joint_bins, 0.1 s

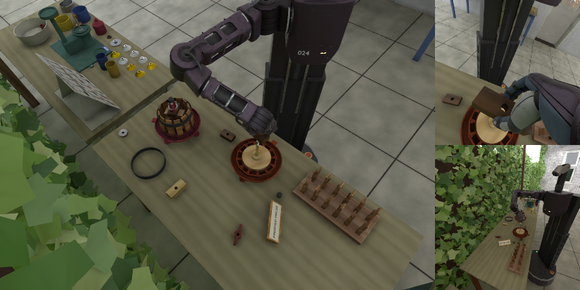R joints 92 51 -112 115 115 -78 -69, 320 -175 269, -12 -35 -93, -68 71 -18, 31, tips 13 17 105, 20 60 106, 6 60 105, -9 36 47, -18 35 43. Torso joints 807. Base. Camera 916 -206 1082, -54 -10 -83, -9 99 -7

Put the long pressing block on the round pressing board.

129 122 121 127 127 133 124 52 128 128 128 128 128 128 128 128 128 128 128 128 128 128 128 129 128 128 128
